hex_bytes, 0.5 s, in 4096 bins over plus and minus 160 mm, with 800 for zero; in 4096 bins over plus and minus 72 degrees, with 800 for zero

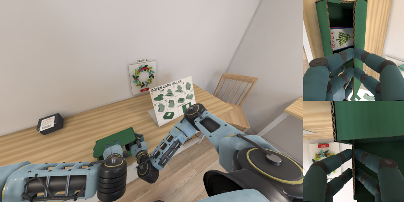R -99 549 318, -39 34 86, -92 -6 -40, 0, tips 18 -7 131, 19 6 131, -19 7 131, -19 -6 130. L -164 463 208, -31 72 62, -32 -70 64, 0, tips 19 6 130, 19 -4 129, -19 -4 130, -19 6 130. Base. Camera 1461, 0 64 77, 100 0 0

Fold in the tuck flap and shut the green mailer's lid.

800800800800800800FFF8008008008008008008008008008008008008027B58207E57FF7FFFFB8007F27FF80081A7F88008107FF8007F180A800800800
